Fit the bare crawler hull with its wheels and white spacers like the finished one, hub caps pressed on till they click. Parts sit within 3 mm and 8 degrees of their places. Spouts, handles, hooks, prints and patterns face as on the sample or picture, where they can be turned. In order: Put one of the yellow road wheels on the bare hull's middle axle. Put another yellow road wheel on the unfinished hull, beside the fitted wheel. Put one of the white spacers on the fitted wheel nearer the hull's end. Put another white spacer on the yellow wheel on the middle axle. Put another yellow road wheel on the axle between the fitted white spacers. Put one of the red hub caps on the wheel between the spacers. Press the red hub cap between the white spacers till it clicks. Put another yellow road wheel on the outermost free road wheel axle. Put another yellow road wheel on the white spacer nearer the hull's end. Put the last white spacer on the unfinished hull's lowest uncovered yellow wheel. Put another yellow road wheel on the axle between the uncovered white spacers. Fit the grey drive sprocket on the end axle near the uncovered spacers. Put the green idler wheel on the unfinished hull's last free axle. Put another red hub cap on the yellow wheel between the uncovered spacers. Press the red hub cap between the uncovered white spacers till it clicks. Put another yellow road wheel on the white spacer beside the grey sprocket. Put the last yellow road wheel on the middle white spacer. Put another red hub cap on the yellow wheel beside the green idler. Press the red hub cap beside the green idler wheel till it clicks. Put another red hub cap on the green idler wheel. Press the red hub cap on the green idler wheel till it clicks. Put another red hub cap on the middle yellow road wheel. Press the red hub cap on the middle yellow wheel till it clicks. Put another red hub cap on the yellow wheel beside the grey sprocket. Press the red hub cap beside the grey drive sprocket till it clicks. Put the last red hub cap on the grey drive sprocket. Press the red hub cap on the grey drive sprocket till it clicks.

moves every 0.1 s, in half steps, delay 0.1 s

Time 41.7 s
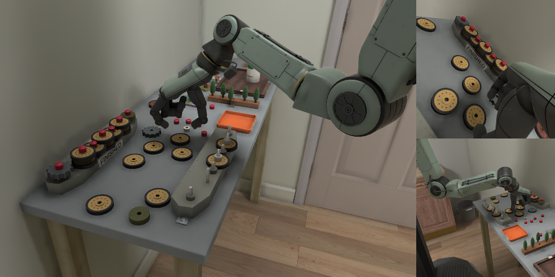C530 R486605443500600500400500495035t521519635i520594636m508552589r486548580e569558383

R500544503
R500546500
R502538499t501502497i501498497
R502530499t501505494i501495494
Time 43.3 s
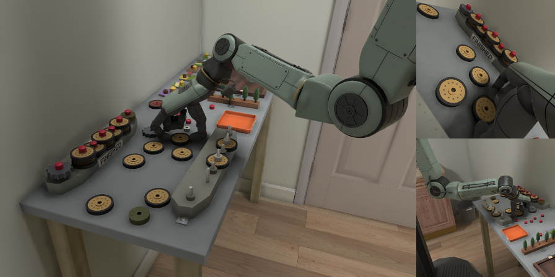C530 R487614443500600500400500495029t521523630i522589630m508552581r486549572e571559381

R540446460i500496499m501500497r500501497
R554440448498498501500
R562442442m500501498r500501497
R565454437499498498500
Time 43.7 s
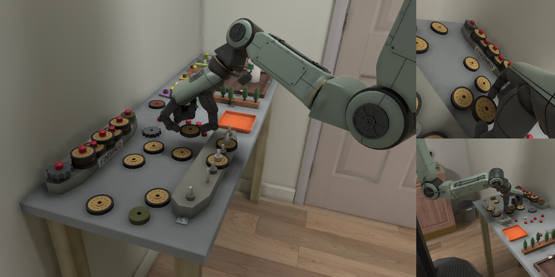C530 R496602434499600500400499494029t521523630i522589630m509552578r486550569e579560371

R564470438499498498500
R556494444499498498500
R546514454
R530522470499498498500
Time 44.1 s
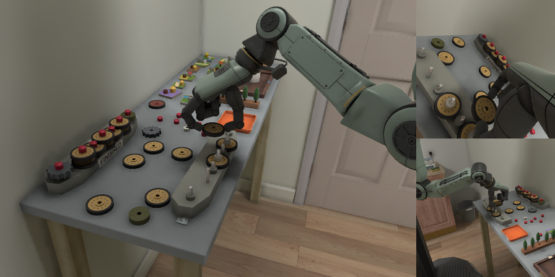C530 R509598421499600501400500493030t521523630i522589630m508553576r486551567e588560358

R517522485
R507514492
R502504499
hold
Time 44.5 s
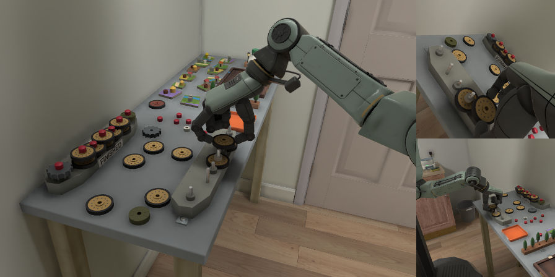C530 R513601418500600500400500493030t521523630i522589630m508553576r486551567e590559355

hold
R498502501
R497504502
R500508503
R501512502
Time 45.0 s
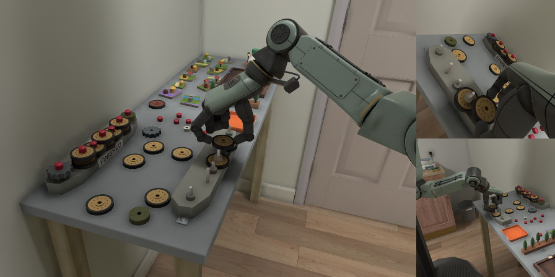C530 R512602418500600500400500493030t521523630i522589630m508553576r486551567e590559355

R500514500
R499512498
R500512500
R500510500t500504499i500497499r500501500
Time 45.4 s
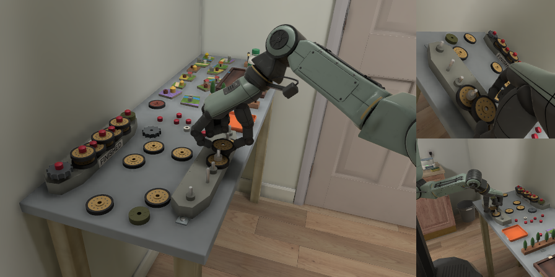C530 R512605418500600500400500493030t521523630i522589630m508553576r486551567e590559355

R500508500t500501500i500499500
R500506500t500500501i500501500r500499500
Rt499499502r500499500
Rt498499502i500501501
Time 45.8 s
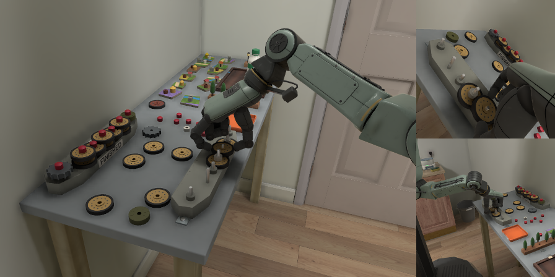C530 R512606418500600500400500493031t521522631i522590630m508553576r486550567e590559355

Rt497499503i500501502
hold
Rt500499503i500500502
R500492500t500499502i499502503m500500501r500500501
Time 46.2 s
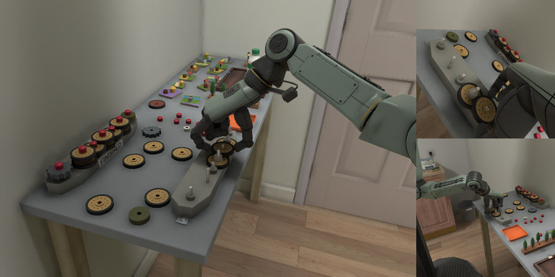C530 R512606418500600500400500493033t518520634i522592633m508553576r486550567e590559355

R500484500t501499501i499502504m500499506r500499506
R500480503m500500507
R499476508t501499499m500500507r500500508
R495472531m499500507r500499506
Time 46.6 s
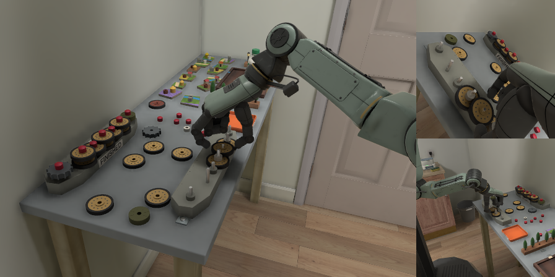C530 R512603419500600500400500493035t519519635i521594636m508553582r486549573e590559355

R492472553500502500500t502502496i501498497m499499507r500499506
R490482577t502506494i501495494
R487492594500502500500t502509494i502492494m500500502
R486498599500504500500t501510497i501490497
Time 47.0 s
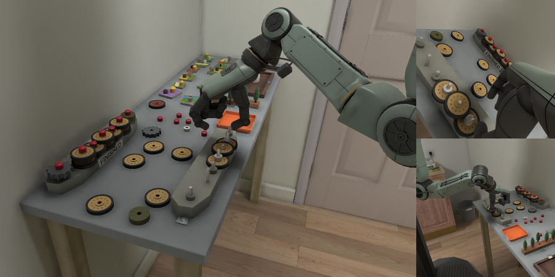C530 R510598435500600500400500494027t522524630i522589631m507552590r486548579e581560369

R488500598t500508499i501490499
R486498599500502500500t500505500i500495500
R486498599500504500500t500503500i500495500
R486500599t501500500i500496500
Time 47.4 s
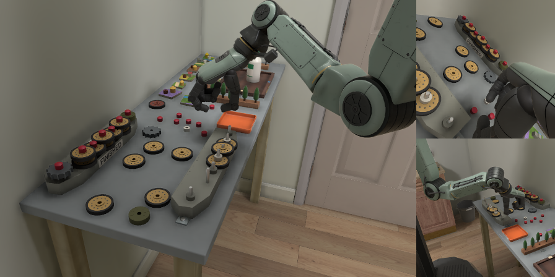C530 R507598454500600499400500496015t522532629i523580630m508552590r486548580e574559383

R486502599503504500500t500501500
R488506598t500502500i500498500
R487514597503502500500t500501500
R487528591502504499500t500502499i500497499m500500499r500500499
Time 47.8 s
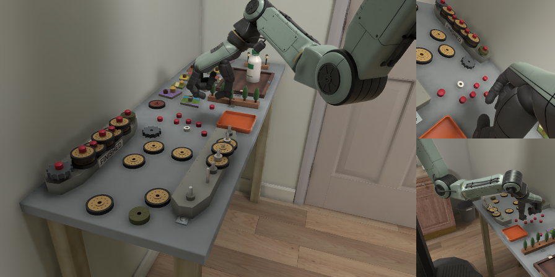C530 R504600479500600499400500498011t522534629i523577631m508552590r486548580e566551406

R489538583t500501500i500499500m500501500r500500501
R491536562503502500500m500501500r500500501
R494530539t500501500i500501500m500500501r500500501
R499518518
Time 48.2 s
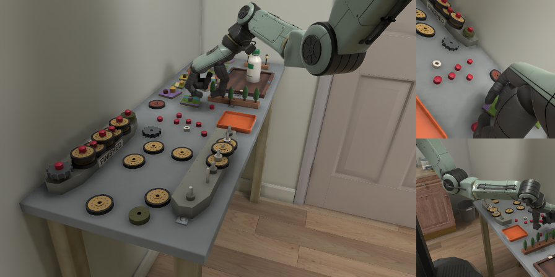C530 R502607493500600499400500500010t522535629i524576631m508553589r486548580e563545417

Rt500501500
hold
R499502498
hold
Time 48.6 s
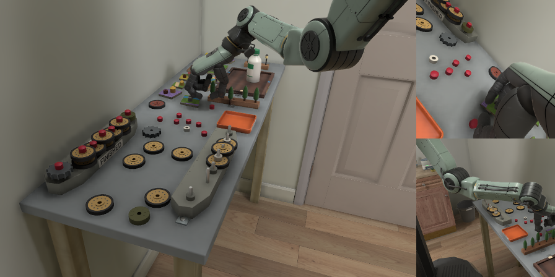C530 R502608494500600500400500500009t522536629i524576630m508552590r486548580e563544419

R498514504
R498528507
R499528506
R500520503
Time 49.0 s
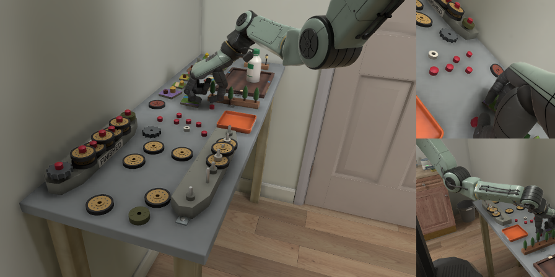C530 R502612495500600500400500500009t522536629i524576630m508552590r486548580e562543420

R500510500
R500506497
R501506494
R501506492
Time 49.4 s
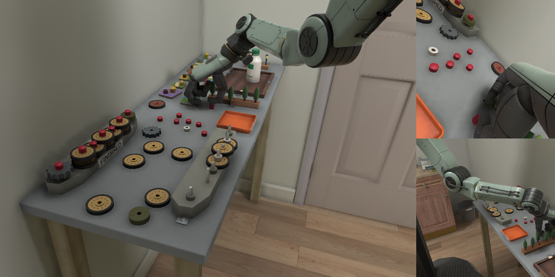C530 R502614495500600500400500500008t522537628i524576630m508552590r486548580e562542421

R501506487
R503506483
R503506483t501498502
R502506486
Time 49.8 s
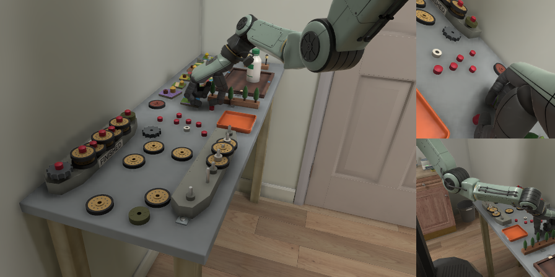C530 R502614493500600500400500500008t522537628i524576630m508552590r486548580e563544418

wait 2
R500506497t501497502
hold
Rt501497503
R500500497t500497503
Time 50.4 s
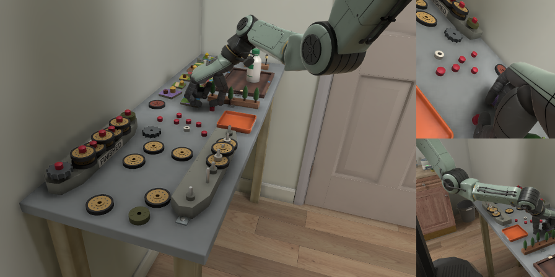C530 R502614492500600500400500500008t522537628i524576630m508552590r486548580e563545417

R500492497
R500486497
R502480499t500500499
R506474498t500501498
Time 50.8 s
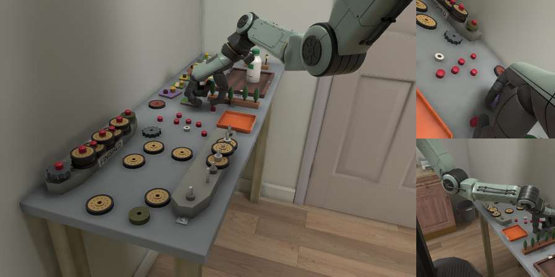C530 R502611492500600500400500500011t523534631i524576630m508552590r486548580e563546417

R513470498t500502498
R518478497
R522488496
R518496497
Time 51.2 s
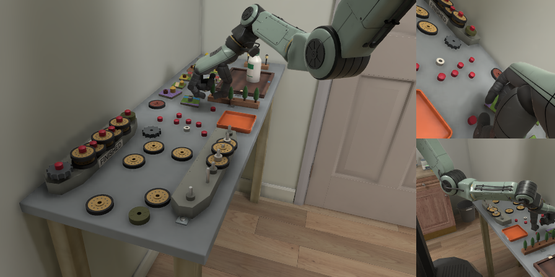C530 R506606491500600500400500500009t523536629i524576630m508552590r486548580e565547415

R510500497
R504502499
hold
hold
hold
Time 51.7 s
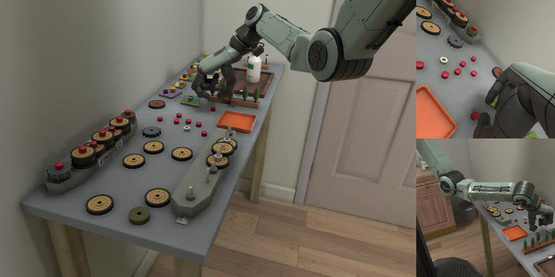C530 R507606491500600500400500500009t523536629i524576630m508552590r486548580e566547414

R502522499
R503542500
R503544500
R501536502i500499500
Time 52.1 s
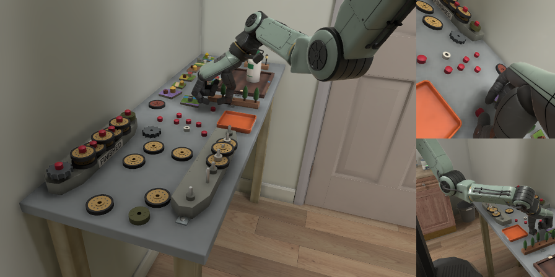C530 R508612491500600500400500500009t523536629i524576630m508552590r486548580e566547415

R500526500t500504500i501495500
R499514498
Ri500495500
R502504499t500502500i500496501
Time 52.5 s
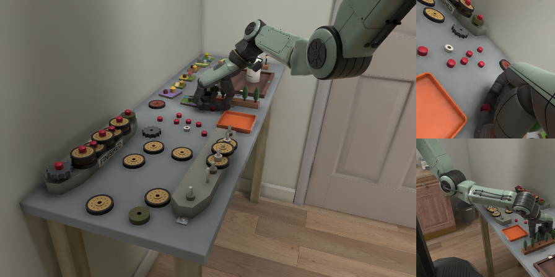C530 R508616491500600500400500500004t523539629i524572630m508552590r486548580e566547415

Rt500499499i500499500m500500499r500500499
Rt500501498i500498499m500500496r500500496
Rt500502498
R502502499t500505498i500496499m500500496r500500496
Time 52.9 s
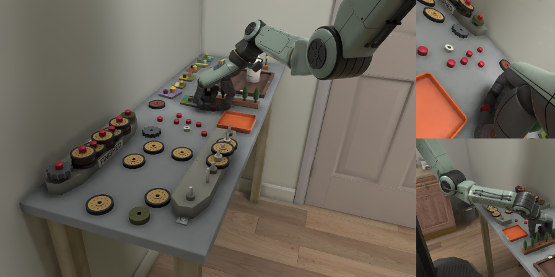C530 R508616491500600500400500500004t522539628i524571630m508552587r486549578e566547415

R502496499t500504499m500500496r500500497
R500490497m500500496r500500497
R500482493i501496499m500500496r500500497
R501476484t501504499m500500496r500501497
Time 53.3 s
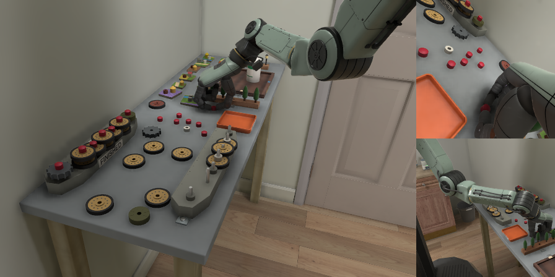C530 R508614490500600500400500500003t522540628i524570630m508552582r486549573e566547414

R502464462500498500500m500500496r500501497
R504452438500496500500m500500496r500501497
R505446419500494500500
R505448409497494500500t500504499i500495498m500501498r500501497
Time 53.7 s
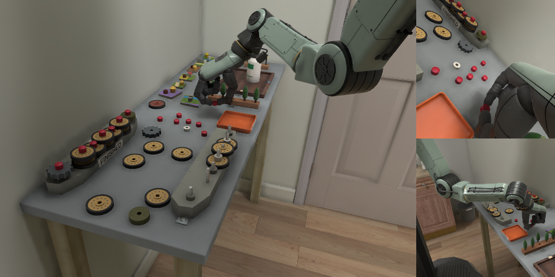C530 R509606480500600501400500498003t523540628i525570631m508553578r486550570e568551407

R506460406497494500500
R505472405497492500500
R505486402497492500500i501496498m500501499r500501499
R505496402497494500500
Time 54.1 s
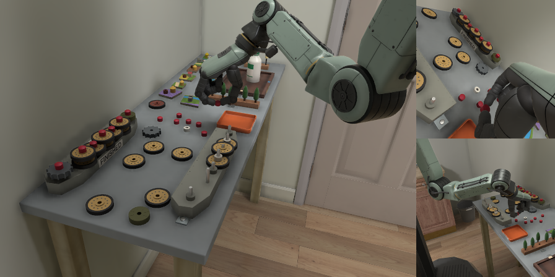C530 R510598457500600501400500493003t522540628i524570631m508554576r486551568e573558387

R505502402498494501500
R505502402500494500500
R505500402499492498500
R507500405497492500500
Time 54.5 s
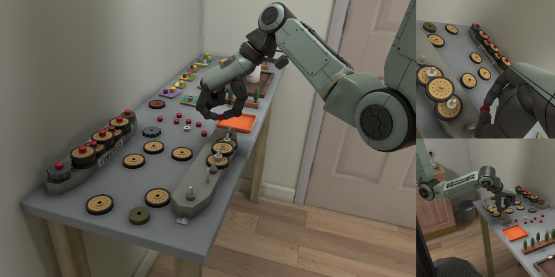C530 R511598438500600501401500489003t522540628i525570631m508554576r486551567e579560374

R506506414498494501500
R504514428498496501500
R503516453497496500500
R502516476
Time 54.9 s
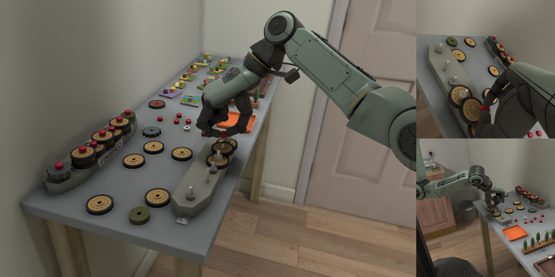C530 R512600420500600501401500485003t522540628i525570631m508554576r486551567e586560360

R500512490
hold
hold
hold
hold
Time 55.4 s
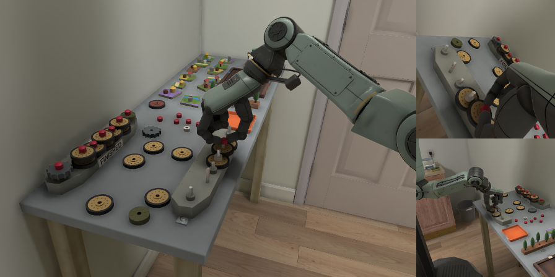C530 R512601418500600500401500484003t522540628i525570631m508554576r486551567e588560358

R500502500
R500506500
R500510500
hold
hold
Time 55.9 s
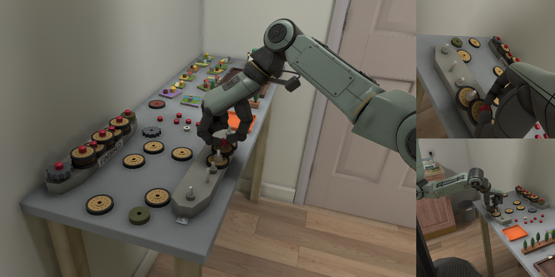C530 R512603418500600500401500484003t522540628i525570631m508554576r486551567e588560358

R500502500
R500504500
R500504500
hold
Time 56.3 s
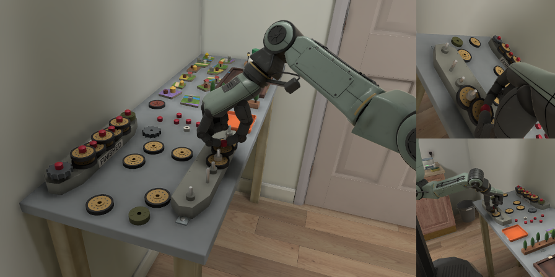C530 R512603418500600500401500484003t522540628i525570630m508554576r486551567e588560358

hold
hold
R500502500t500502500i500498499
R500504500t500499500i500499500
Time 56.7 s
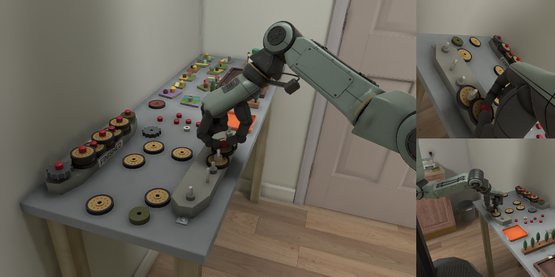C530 R512603418500600500401500484003t522540629i525570630m508554576r486551567e588560358

Ri500501500
R500498500
R500496500t500499500i500501500
R500496500i500501500
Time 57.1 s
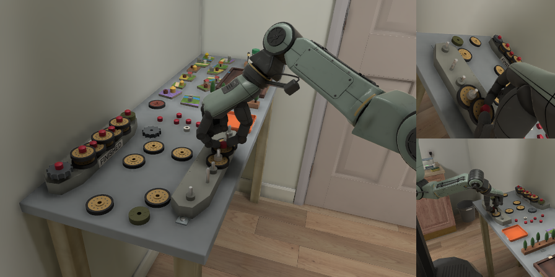C530 R512604418500600500401500484006t522538629i524571631m508554576r486551567e588560358

R500492500t500495500i499504499
R501488502t500497500
R504486502i499504500m500499503r500499503
R510488503t500501500m500499507r500498507
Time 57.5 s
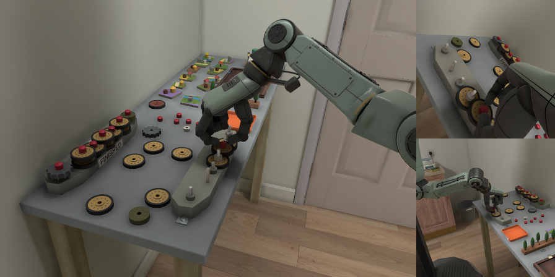C530 R512602418500600500401500484011t522535629i524574630m508554576r486551567e588560358

R518490507r500497509
R524494509m500500507r500498508
R518502507m500500507r500499505
R505508504r500500503
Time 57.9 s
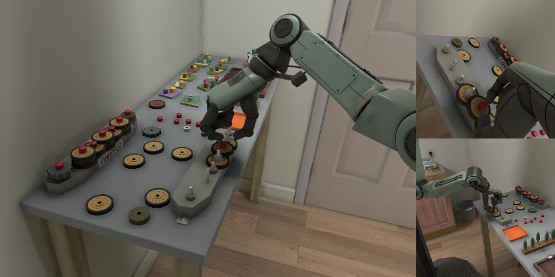C530 R516600420500600500401500484010t522536629i523576630m508553583r486548576e588560357

R500514500m500499504r500500502
R500516497m500500502
R505524496
R506532495m500500501
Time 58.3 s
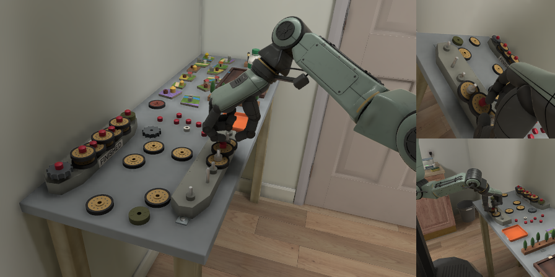C530 R516602420499600500401499484009t522536629i524575628m508552589r486548579e588559357

R508540494i499502504
R510546493i499502506
hold
R511542492
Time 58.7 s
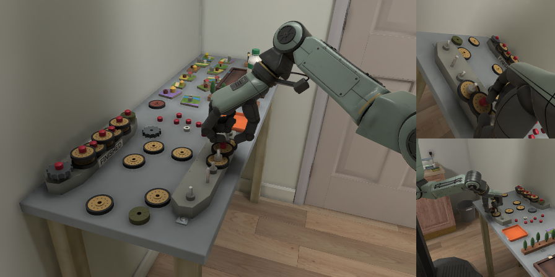C530 R516603420497600500401497484009t522536629i524575625m508552590r486548579e588559356

Ri498502509
Ri498503510
R511538492i498503511
R510526493i498504512
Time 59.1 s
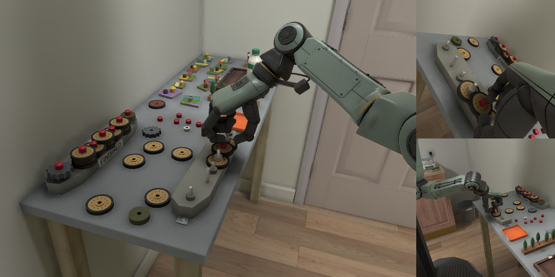C530 R516603420496600500401496484009t522536629i524575625m508552590r486548579e588559356

R506512495i498505512
R505500496
R502488499
R500476500
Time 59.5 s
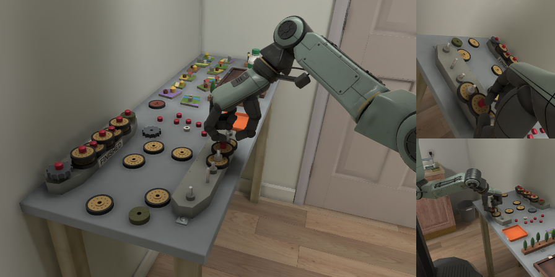C530 R517600420499600499401499484009t522536629i523576635m508552590r486548579e588560357

R500468500i499504501
R500476500i500499496
Ri501498495
R500498500i501497495
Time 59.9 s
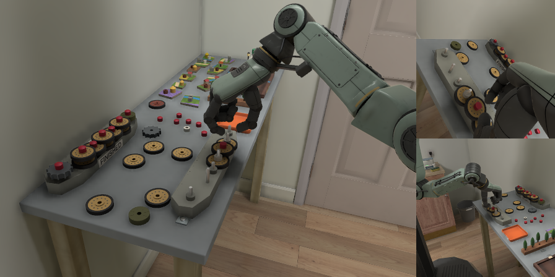C530 R517595420500600500401500484011t522536629i523578634m508552590r486548579e587560358

Ri501498497
B499500500
Ri500500499 B492500500
B479500500
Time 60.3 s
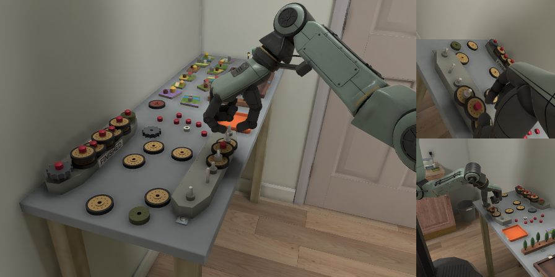C530 R517595420500600500401500484010t522536629i524576631m508552590r486548579e587560358

B465500500
B456500500
B453500500
B456500500
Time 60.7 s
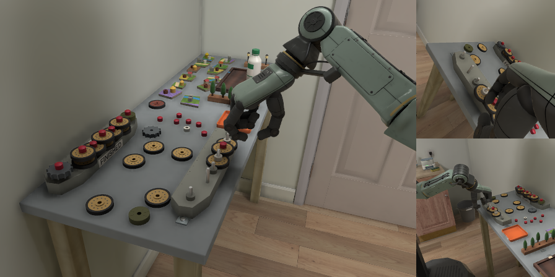C530 R532595408500600500401500484010t522536629i524577631m508552590r486548579e602560347

B464500500
B477500500
hold
hold
